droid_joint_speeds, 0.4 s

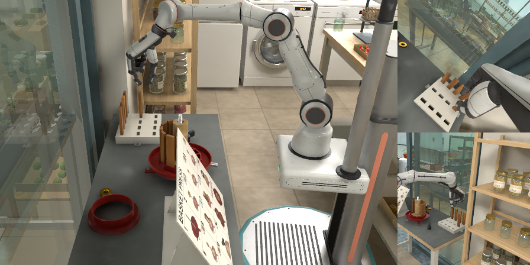R joints 12 24 70 2 67 -56, 745 -69 224, -6 -1 -100, 95 31 -6, 7, tips 21 46 177, 22 87 179, 9 62 105, -14 57 94, -30 55 84. Torso joints 390. Base. Camera 388 1469 870, 7 -87 -49, -99 -10 2

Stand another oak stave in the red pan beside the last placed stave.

[0.10, 0.19, -0.10, -0.05, -0.22, 0.34, 0.95, 0.000, 0.000, 0.000, 0.000, 0.000, 0.000, 0.000, 0.000, 0.000, 0.000, 0.000, 0.000, 0.000, 0.000, 0.000, 0.000, 0.000, 0.000, 0.000]
